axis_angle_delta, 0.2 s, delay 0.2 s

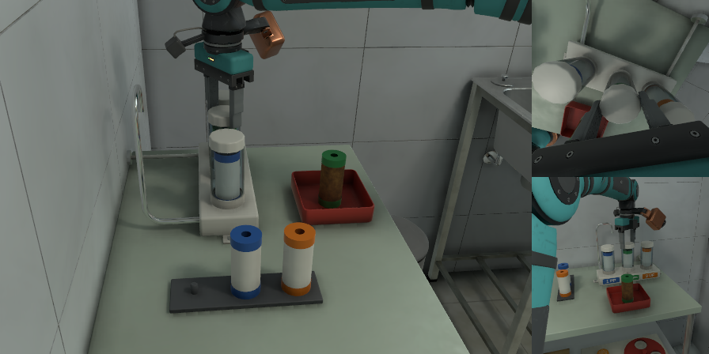R 816 313 163, 0 0 -100, 100 -9 0, 58. Camera 157 878 536, 60 -62 -50, -71 -71 3

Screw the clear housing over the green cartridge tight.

position: 0.0 0.0 0.0; rotation: 0.00 0.00 -1.00 50.3; gripper: 4.8
